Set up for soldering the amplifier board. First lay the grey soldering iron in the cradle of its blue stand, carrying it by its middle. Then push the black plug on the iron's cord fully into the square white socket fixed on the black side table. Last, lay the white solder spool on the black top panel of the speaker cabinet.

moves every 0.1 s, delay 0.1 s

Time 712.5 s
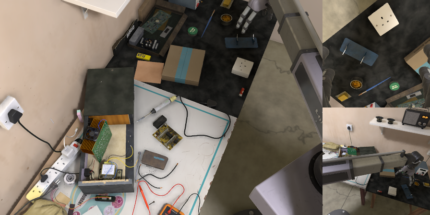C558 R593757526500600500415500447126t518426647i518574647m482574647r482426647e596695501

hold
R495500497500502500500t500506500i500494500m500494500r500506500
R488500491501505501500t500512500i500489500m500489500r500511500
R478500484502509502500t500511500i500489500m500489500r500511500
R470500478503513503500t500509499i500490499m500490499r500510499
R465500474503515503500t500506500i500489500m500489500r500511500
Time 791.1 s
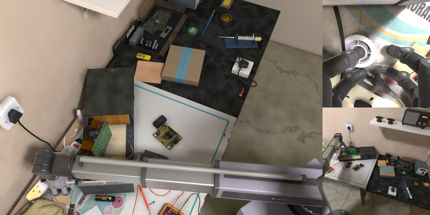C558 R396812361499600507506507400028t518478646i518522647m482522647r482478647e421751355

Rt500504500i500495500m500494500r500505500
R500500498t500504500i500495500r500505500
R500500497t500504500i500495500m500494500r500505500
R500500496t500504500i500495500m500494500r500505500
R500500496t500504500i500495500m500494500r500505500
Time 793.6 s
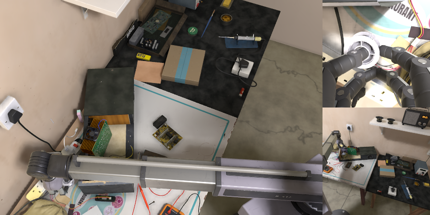C558 R396802357499600507506507400008t518486646i518510646m482504646r482494645e422741351

R500470500e499478500
R500471500e499479500
R500472500e499479500
R500471500e499478500
R500471500e499478500
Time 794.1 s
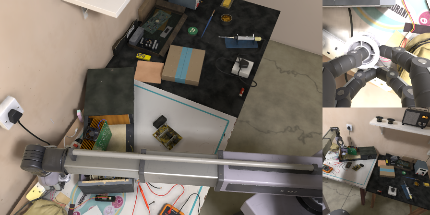C558 R396789357499600507506507400008t518486646i518510646m482504646r482494645e422729351

R500471500e499478500
R500472500e499478500
R500471500e499478500
R500472500e499478500
R500472500e499478500
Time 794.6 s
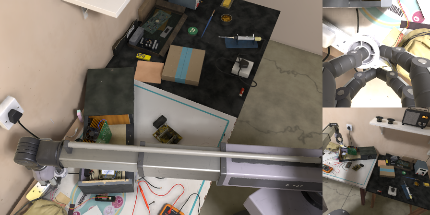C558 R396777357499600507506507400008t518486646i518510646m482504646r482494645e422717351

R500474500e499478501
R500479500e499479501
R500487500e499487501
R501496500
R500500500
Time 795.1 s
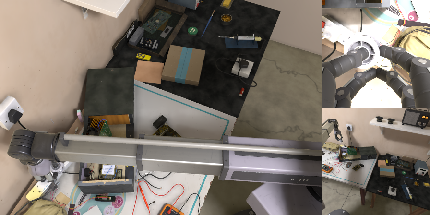C558 R396767357499600507506507400008t518486646i518510646m482504646r482494645e422706351

R500500500
hold
hold
R503500509
R507500520
R512500532
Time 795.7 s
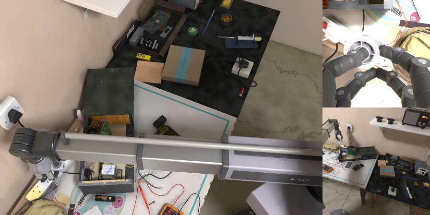C558 R397767359499600507506507400008t518486646i518510646m482504646r482494645e422706352

R515500541
R517500545
R518500549
R518500550
R518500550
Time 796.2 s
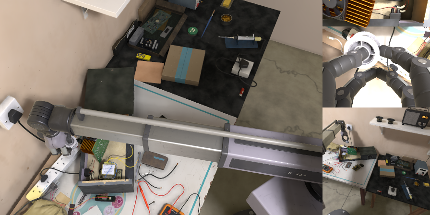C558 R406767383499600506506507400008t518486646i518510646m482504646r482494645e430706371

R518500550
R518500550
R518500549
R518500550
R519500550
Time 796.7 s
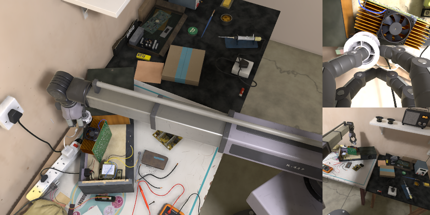C558 R415767410499600506506506400008t518486646i518510646m482504646r482494645e439706396

R519500551
R518500549
R517500549
R516500543
R513500535
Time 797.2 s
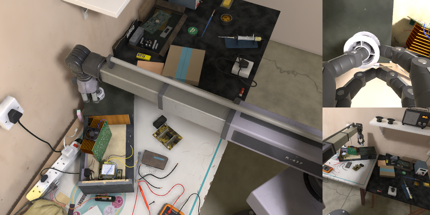C558 R425767437499600506506506400008t518486646i518510646m482504646r482494645e447706420

R509500524
R506500517
R503500509
hold
R500500499
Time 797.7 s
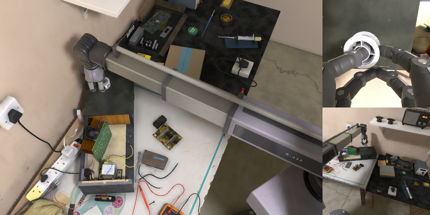C558 R429767447499600507506507400008t518486646i518510646m482504646r482494645e451706431

hold
R500501500i500474486
R500505500e499505500
R500513500e499513500
R500521500e499519500
R500526500e499522501
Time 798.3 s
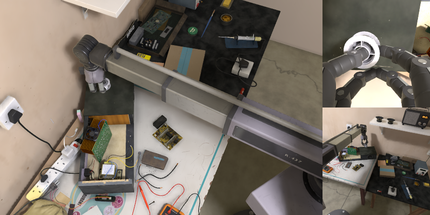C558 R429769447499600507506507400008t518486646i518510646m482504646r482494645e451708431

R500527500e499522501
R500527500e499522501
R500522500e499521500
R500515500e499515499
hold
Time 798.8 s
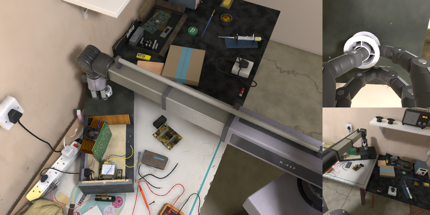C558 R429782447499600507506507400008t518486646i518510646m482504646r482494645e451721431

hold
hold
hold
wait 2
R500501500
R500503500
